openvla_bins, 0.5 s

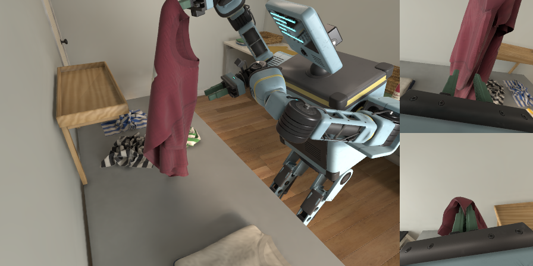R -88 -378 723, -80 48 -37, -58 -45 67, 3. L 37 -144 892, -91 41 -7, -30 -54 79, 34. Base. Camera 1611, 0 -83 -56

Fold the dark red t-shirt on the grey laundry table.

128 128 128 128 128 128 1 113 124 134 128 119 124 65 128 128 128
